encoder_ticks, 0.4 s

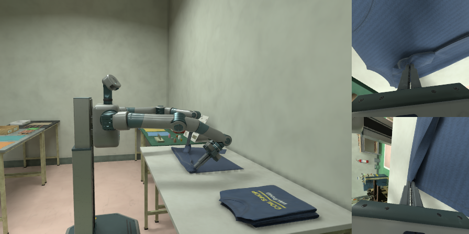R joints 94 20 -146 36 -38 114 -88, 606 -375 39, -76 0 -65, 65 0 -76, 4. L joints 92 13 -95 59 98 -101 19, 700 114 76, -22 12 -97, -47 -88 0, 4. Torso joints 614. Base. Camera 96 -1785 520, 25 96 -11, 97 -25 1
3121,2271,384,2462,1619,3344,1050,4,3098,2196,968,2724,3169,899,2262,4,614,0,0,2048

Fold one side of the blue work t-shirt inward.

3122,2272,384,2463,1619,3346,1050,0,3132,2251,979,2851,3214,885,2391,6,613,0,0,2048
